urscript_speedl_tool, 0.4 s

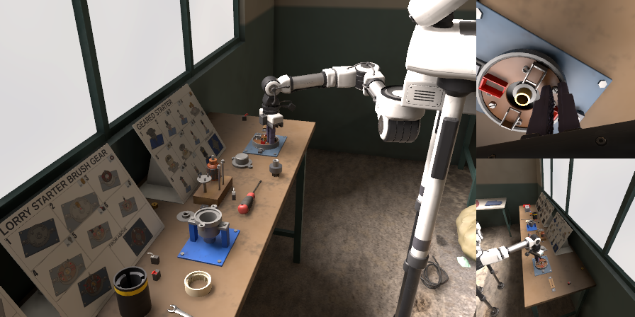R 111 753 1578, 0 100 -1, 42 -1 -91, 7. Base. Camera 793, -1 47 88, 100 3 0

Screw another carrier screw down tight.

speedl(in_tool([0.000, 0.000, 0.000, 0.00, 0.00, 0.01]), a=5)
rq_move(225)
set_base([0.000, 0.000, 0.000])
